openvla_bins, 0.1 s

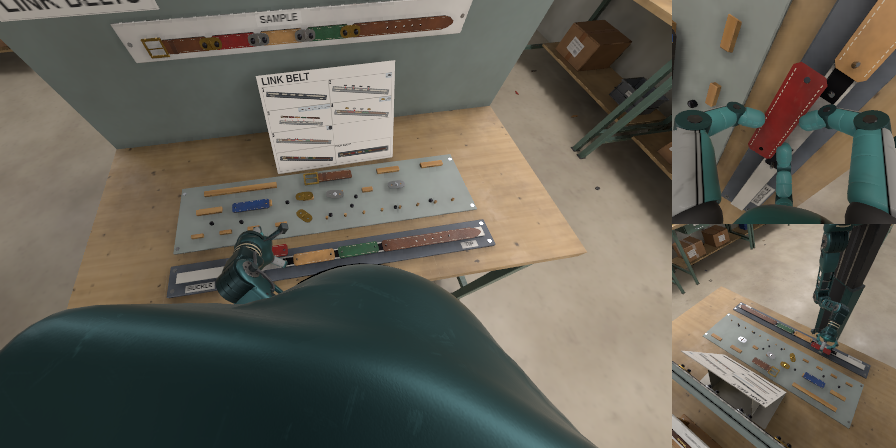R -203 94 723, -4 24 97, 16 96 -23, 41, tips 0 -32 137, 24 14 135, -24 14 135. Base. Head 19 62. Camera 713, 0 -46 -89

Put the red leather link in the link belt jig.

128 130 127 128 128 128 45 128 128 128 128 128 128 128 128 128 128 128 128 128 128
